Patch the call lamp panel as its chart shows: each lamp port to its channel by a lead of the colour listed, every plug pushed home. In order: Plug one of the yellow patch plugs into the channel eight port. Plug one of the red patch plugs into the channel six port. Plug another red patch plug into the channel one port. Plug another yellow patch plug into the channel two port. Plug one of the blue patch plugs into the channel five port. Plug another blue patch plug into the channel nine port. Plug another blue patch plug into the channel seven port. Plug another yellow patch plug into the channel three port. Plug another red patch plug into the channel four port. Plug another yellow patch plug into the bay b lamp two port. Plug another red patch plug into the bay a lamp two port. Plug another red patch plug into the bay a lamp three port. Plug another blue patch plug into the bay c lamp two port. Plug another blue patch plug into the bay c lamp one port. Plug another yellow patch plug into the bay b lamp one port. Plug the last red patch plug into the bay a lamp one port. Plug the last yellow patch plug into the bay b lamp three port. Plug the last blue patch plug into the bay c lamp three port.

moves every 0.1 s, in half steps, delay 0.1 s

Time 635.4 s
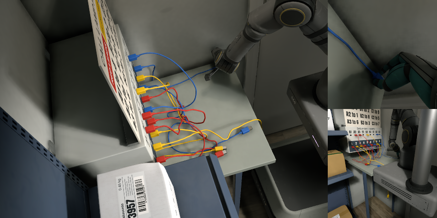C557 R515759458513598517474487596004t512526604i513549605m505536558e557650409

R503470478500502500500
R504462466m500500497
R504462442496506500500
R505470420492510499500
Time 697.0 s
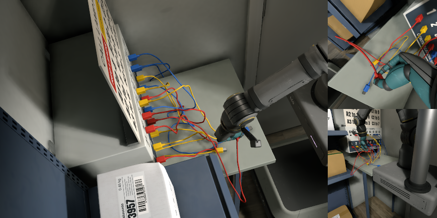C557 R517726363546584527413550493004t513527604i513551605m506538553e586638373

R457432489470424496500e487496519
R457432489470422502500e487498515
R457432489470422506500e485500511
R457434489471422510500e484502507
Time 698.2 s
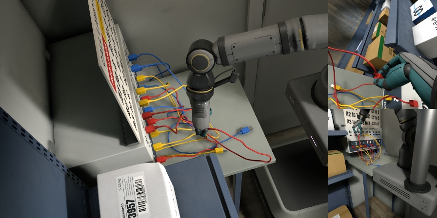C557 R495698356496599515482514403004t513527604i513551605m506538553e576640375

R431486488473442540500e439540482
R429494489476452536500e435548482
R429502487482464529500e433552484
R431510486487478519500e433558486
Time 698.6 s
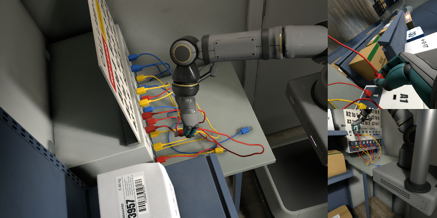C557 R484695354474596496513499401004t513527604i513551605m506538553e567646372

R437514488493488510500e439558490
R449516489
R463512492
hold
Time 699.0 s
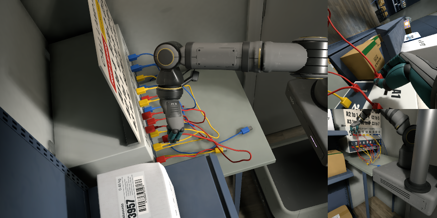C557 R473696352467594488523495403004t513527604i513551605m506538553e557655371

R490502499
R496500500
hold
hold
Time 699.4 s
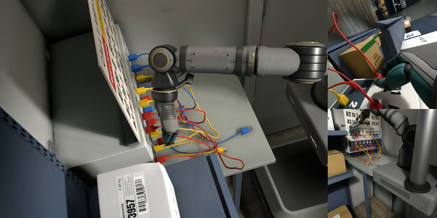C557 R471697351467593488523495403004t513527604i513551605m506538553e555657371

hold
hold
hold
hold
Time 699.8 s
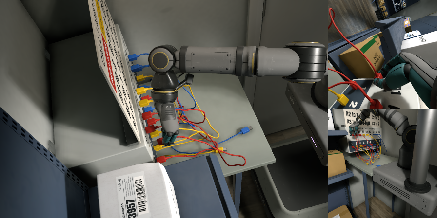C557 R471698351467593488523495403004t513527604i513551605m506538553e555657371

hold
R496500500
R494500500498502498500
R490500499
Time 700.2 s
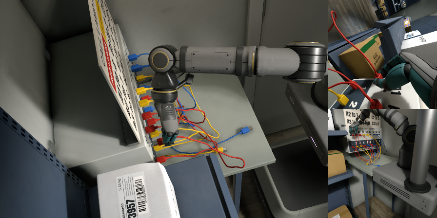C557 R471697351467593488523495403004t513527604i513551605m506538553e555657371

R490500499
R488498499
R488498501
R488498499
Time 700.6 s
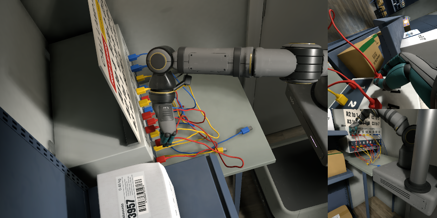C557 R469698350467594487522494403004t513527604i513551605m506538553e553659372

R488500499
R488500499e484516501
R488500499e484520499
Re488514499
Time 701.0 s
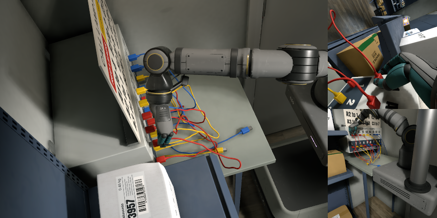C557 R467698350467594487522494403004t513527604i513551605m506538553e551660373

hold
R494500500500500500500
hold
hold
